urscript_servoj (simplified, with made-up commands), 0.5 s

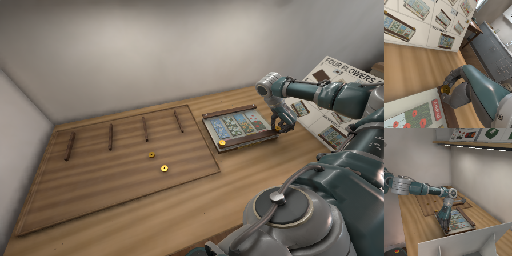R joints 44 99 -64 88 76 -101 146, 248 -644 66, 0 0 -100, -91 -42 0, 18, tips 14 29 124, 24 62 125, 7 61 125, -10 43 56, -22 42 51. Torso joints 635. Base. Head -38 46. Camera 115 -56 557, 55 -42 -72, -61 -79 0
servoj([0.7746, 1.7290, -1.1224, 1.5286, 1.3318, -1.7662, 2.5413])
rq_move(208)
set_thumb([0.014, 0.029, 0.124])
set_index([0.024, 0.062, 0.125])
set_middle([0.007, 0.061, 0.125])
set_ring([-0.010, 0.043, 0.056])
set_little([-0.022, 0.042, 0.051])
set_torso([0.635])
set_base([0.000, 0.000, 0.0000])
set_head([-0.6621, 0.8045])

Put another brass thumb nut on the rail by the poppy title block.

servoj([0.7820, 1.6818, -1.1012, 1.4302, 1.3959, -1.8435, 2.6564])
rq_move(193)
set_thumb([0.014, 0.026, 0.125])
set_index([0.024, 0.065, 0.125])
set_middle([0.007, 0.064, 0.125])
set_ring([-0.011, 0.043, 0.056])
set_base([0.000, 0.000, -0.0003])
